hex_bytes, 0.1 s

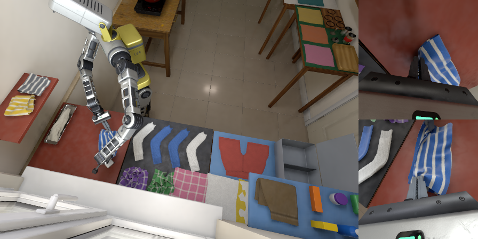R -475 1139 471, 33 74 -58, -90 5 -44, 3. L -452 1173 264, -18 97 16, -71 -24 66, 4. Base. Camera 1980, 2 90 44, 100 -2 0

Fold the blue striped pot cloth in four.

7EA7E982880B807801F57800800800800800800F40800800800
